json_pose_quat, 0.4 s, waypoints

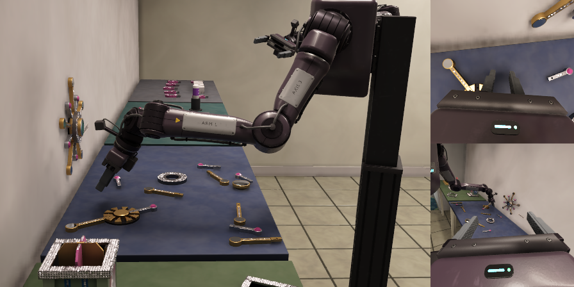R 330 -345 398, 41 91 -7, 85 -35 39, 110. L 620 420 67, 50 8 -86, 16 -99 0, 30. Base. Camera -27 1538 539, 27 -92 -27, -96 -29 3
{"right": {"position": [0.330, -0.345, 0.398], "rotation": [0.250, -0.521, -0.513, -0.635], "gripper": 0.110}, "left": {"position": [0.620, 0.420, 0.067], "rotation": [0.022, -0.962, -0.075, -0.263], "gripper": 0.030}, "base": [0.000, 0.000, 0.000]}

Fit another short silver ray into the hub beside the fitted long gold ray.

{"right": {"rotation": [0.249, -0.521, -0.514, -0.635]}, "left": {"position": [0.638, 0.356, 0.068], "rotation": [-0.037, -0.952, 0.136, -0.270]}}
